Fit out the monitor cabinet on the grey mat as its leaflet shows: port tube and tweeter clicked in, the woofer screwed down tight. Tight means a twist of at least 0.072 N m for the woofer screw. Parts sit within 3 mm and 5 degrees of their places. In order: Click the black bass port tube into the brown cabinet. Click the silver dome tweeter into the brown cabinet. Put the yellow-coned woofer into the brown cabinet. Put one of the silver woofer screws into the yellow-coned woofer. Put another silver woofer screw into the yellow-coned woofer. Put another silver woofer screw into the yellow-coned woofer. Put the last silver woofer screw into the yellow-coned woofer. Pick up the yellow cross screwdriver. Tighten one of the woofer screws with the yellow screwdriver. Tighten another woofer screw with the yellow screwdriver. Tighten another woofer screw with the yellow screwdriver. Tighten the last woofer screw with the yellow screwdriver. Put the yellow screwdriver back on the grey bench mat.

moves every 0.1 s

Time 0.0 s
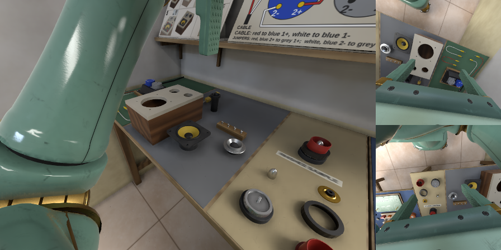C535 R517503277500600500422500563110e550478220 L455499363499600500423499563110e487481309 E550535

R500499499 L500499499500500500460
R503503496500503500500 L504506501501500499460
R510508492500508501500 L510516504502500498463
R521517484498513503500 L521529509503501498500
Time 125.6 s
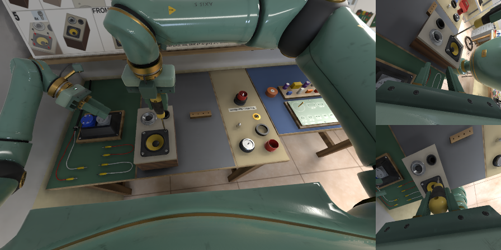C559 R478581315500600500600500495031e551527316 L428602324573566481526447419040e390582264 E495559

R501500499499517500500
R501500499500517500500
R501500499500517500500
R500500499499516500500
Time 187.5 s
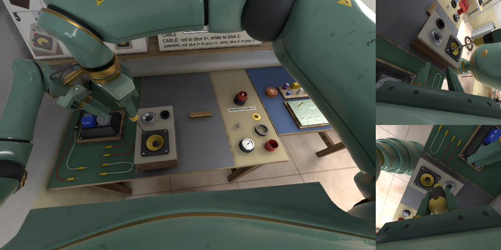C559 R457580311500600500422500562031e530516308 L428603324573566481526447419040e391582264 E495559

R503501499500438500500
R502502500500446499500
R501502500500487499500
R499502500500532500500
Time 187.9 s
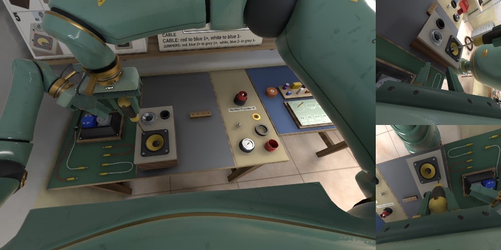C559 R458581311500600500401500489031e530514308 L428603324573566481526447419040e390582264 E495559

R498502500500555500500
R498501501500558500500e497508501
R498501501500558500500
R499501501500559500500
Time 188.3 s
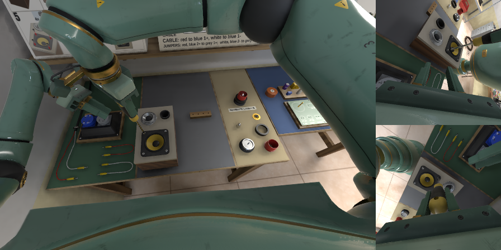C559 R457581311500600500427500568031e529517308 L428603324573566481526447419040e390582264 E495559

R499501502500559500500
R500501502500560500500e501509502
R500501502500559500500
R501501502500559500500
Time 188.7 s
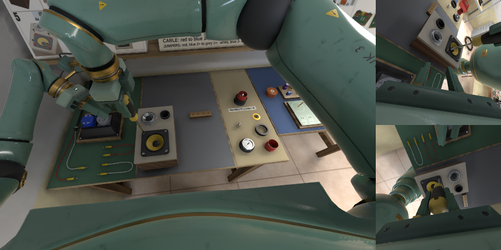C559 R457581312500600500504500600031e529520309 L428603324573566481526447419040e390582264 E495559

R501501502500559500500
R502501502500559500500e502512503
R502501502500559500500
R503501501500560500500
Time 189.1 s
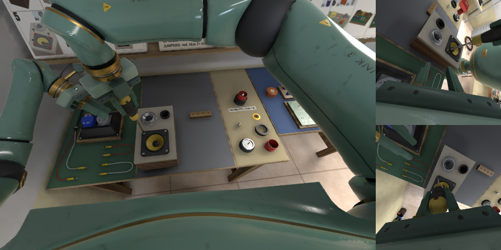C559 R457581313500600500578500563031e530523310 L428602324573566481526447419040e390582264 E495559

R503501501500559500500
R503501500500559500500
R502501499500559499500
R502501499500559500500
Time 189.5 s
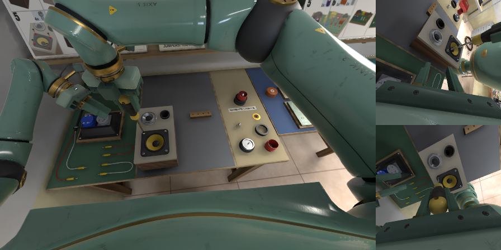C559 R458581313500600500598500482031e531526311 L428602324573566481526447419040e390582264 E495559

R503501499500559500500e503515502
R503501499500559500500
R502500498500559500500
R501501498500559500500
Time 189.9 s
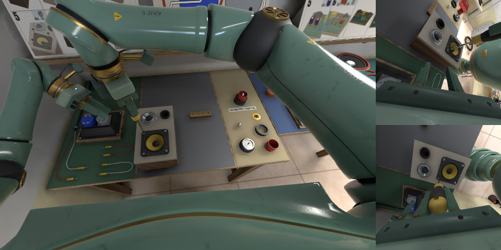C559 R459581312500600500550500414031e531532311 L428602324573566481526447419040e390582264 E495559

R501501497500558500500
R500501498500555500500
R500501499500535500500
hold
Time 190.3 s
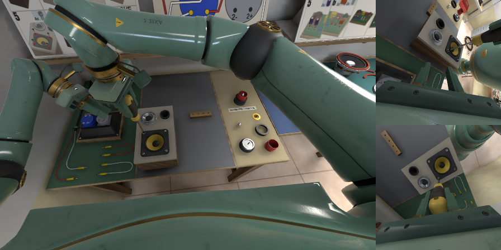C559 R459581312500600500481500402031e531536311 L428602324573566481526447419040e390582264 E495559

hold
hold
R500498500
R500496500500496500500
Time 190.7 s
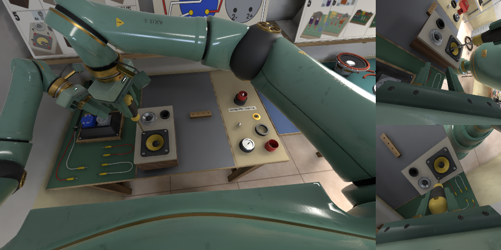C559 R459581312500600500480500402031e531536311 L428602324573566481526447419040e390582264 E495559

R500495500500475500500
R501497501501452501500
R500499502500441501500e503490501
R499499502500439500500
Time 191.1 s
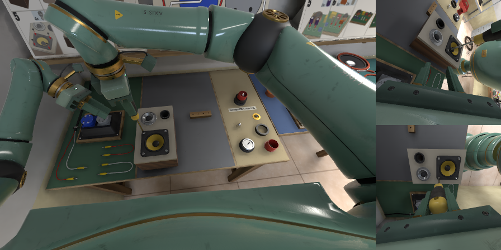C559 R459580312500600499546500411031e531532311 L428602324573566481526447419040e390582264 E495559

R499500501500439500500
R498499501500439500500
R498499501500439500500
R498499500500439500500
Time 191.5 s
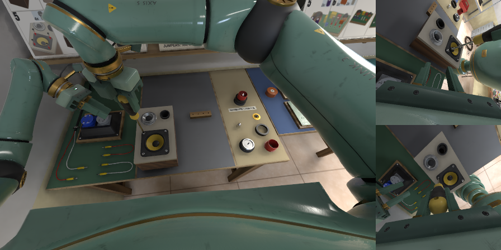C559 R458580313500600499598500480031e531526311 L428602324573566481526447419040e390582264 E495559

R498499500500439501500
R498499499500439501500e497492498
R498499498500439500500
R498499497501439500500
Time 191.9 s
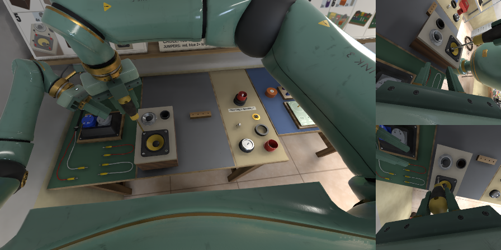C559 R457581313501600499577500564031e529523310 L428603324573566481526447419040e391582264 E495559

R498499497500439501500
R499499498500439500500
R500499498500439500500e499495499
R501499497500438500500
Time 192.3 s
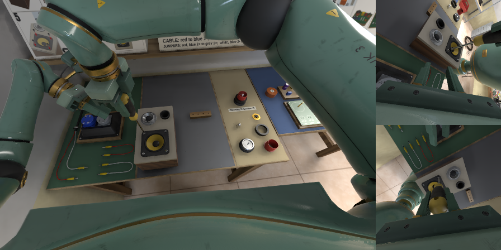C559 R457580312500600500499500600031e529519309 L428603324573566481526447419040e391582264 E495559

R501499496500438500500
R501499497500439500500
R502500497500439500500
R503500498500439500500
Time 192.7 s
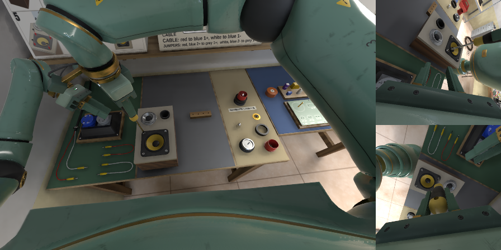C559 R457580311500600500421500562031e529516308 L428602324573566481526447419040e390582264 E495559

R503500498500439500500
R503502499500446499500
R501502499500486499500
R499502500500530500500e498507501
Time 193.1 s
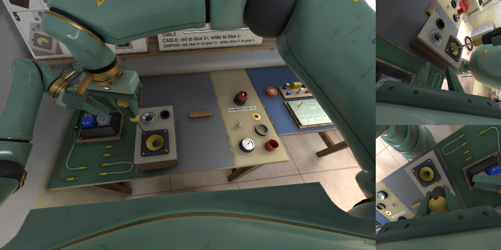C559 R458581310500600500403500522031e530514308 L428602324573566481526447419040e390582264 E495559

R498501501500552500500
R499500502500556500500
R499500501500556500500
R499500502500556499500
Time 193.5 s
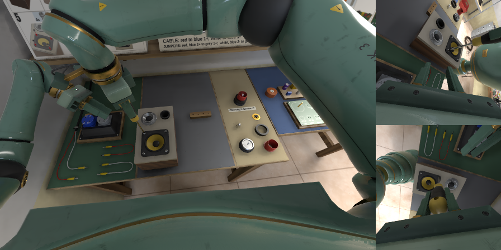C559 R457582311500600500441500580031e529518309 L428603324573566481526447419040e391582264 E495559

R499500502500556499500e500509501
R500500502500556500500
R501500502500556500500
R501500502500556500500
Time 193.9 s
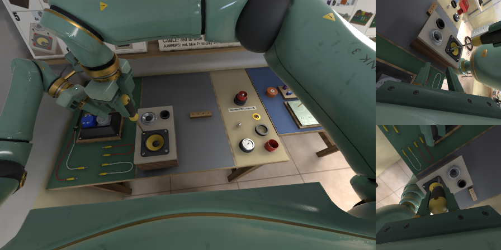C559 R457581312500600499528501596031e529520309 L428602324573566481526447419040e390582264 E495559

R502500501500556499500
R502500501500557499500
R502500501500556500500
R503500501500556500500e504512503
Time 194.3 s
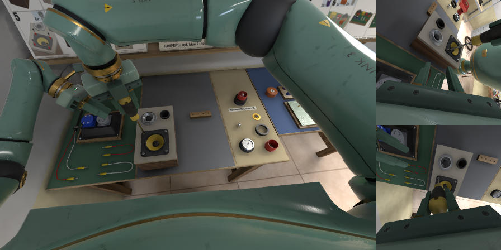C559 R457581313500600500589500545031e530523310 L428602324573566481526447419040e390582264 E495559

R503500500500556500500
R503500500500557500500
R502500499500556500500
R502500499500556500500
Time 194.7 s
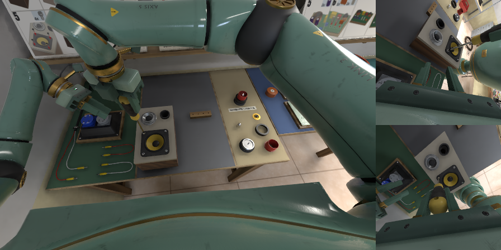C559 R458581313500600500594500465031e531527311 L428602324573566481526447419040e390582264 E495559

R502500499500556500500
R502500498500556500500
R502500498500556500500e501515500
R501500498500556500500
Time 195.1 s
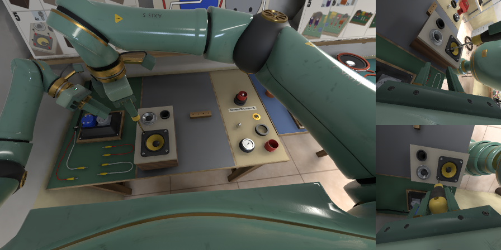C559 R459581312500600500538500407031e531532311 L428603324573566481526447419040e390582264 E495559

R501500498500556500500
R500501497500553500500
R500501498500534500500
hold
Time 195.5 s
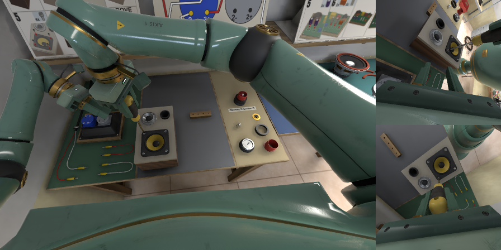C559 R459582312500600500478500402031e531537311 L428603324573566481526447419040e391582264 E495559

hold
hold
R500498500
R500495500500495500500
R501495500500475500500
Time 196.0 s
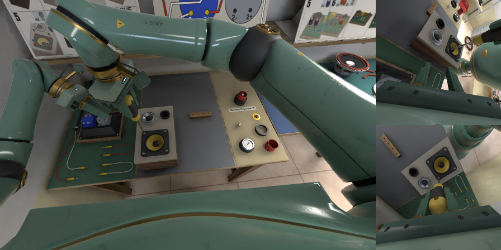C559 R459581312500600500479500402031e531536311 L428603324573566481526447419040e391582264 E495559

R501498501500452501500
R500499502500441501500
R499499502500439500500
R498499502501439500500
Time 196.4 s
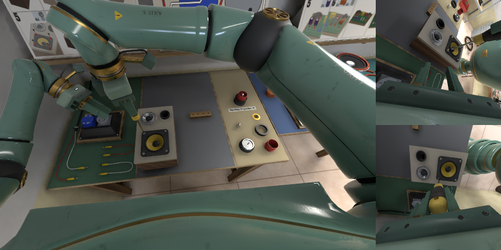C559 R459581313500600499555500416031e531530311 L428603324573566481526447419040e390582264 E495559

R498499501500439500500e499491499
R498499501500439500500
R498499500500439501500
R498499500500439501500
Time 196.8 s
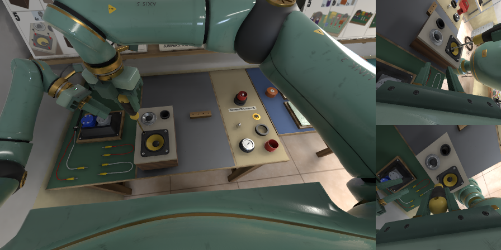C559 R458580313500600500600500490031e531526310 L428603324573566481526447419040e390582264 E495559

R498499498500439500500
R498499498500439500500
R498499498500439500500
R498499498500439500500
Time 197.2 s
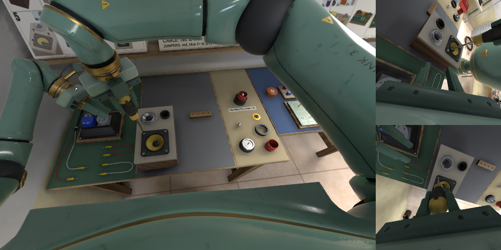C559 R457580313500600500578500563031e529521309 L428603324573566481526447419040e390582264 E495559

R499499497500439501500
R500499497500439501500e500497500
R501500497500439500500
R501500497500439500500
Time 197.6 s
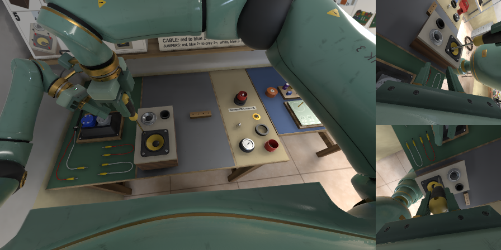C559 R457580312500600500489500599031e529519309 L428602324573566481526447419040e390582264 E495559

R501499497500438500500
R502499497500439500500
R503499497500439500500
R503500498500439500500
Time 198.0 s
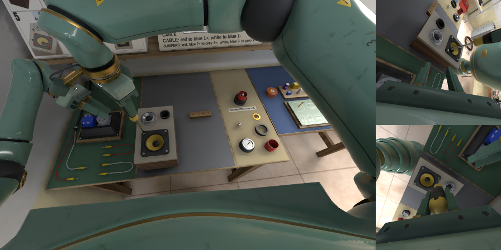C559 R457580311500600500422500562031e529515308 L428602324573566481526447419040e390582264 E495559

R503502499500446500500
R501502500500486500500
R498502500500530500500
R498501500500552499500e497507500
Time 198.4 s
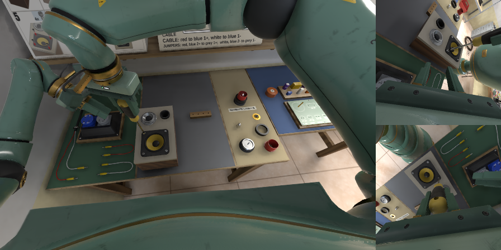C559 R458581311500600500405500532031e529515308 L428602324573566481526447419040e390582264 E495559

R498500501500556499500
R499500502500556500500
R500500502500556500500
R500500502500556500500
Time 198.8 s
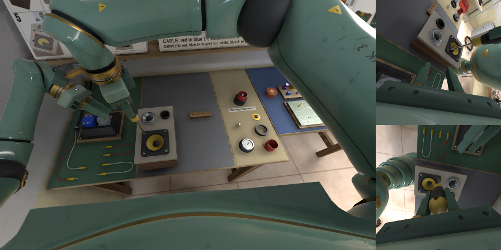C559 R457582312500600500458500591031e529518309 L428603324573566481526447419040e391582264 E495559

R500500502500556499500e501510502
R500500502500556499500
R501500502500556500500
R502500502500557500500
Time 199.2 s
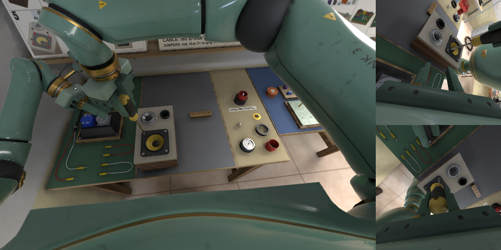C559 R457581312500600499538501592031e529521309 L428602324573566481526447419040e390582264 E495559

R502500501501556500500
R502500501500556499500
R502500501500556500500
R503500500500556500500e503511502
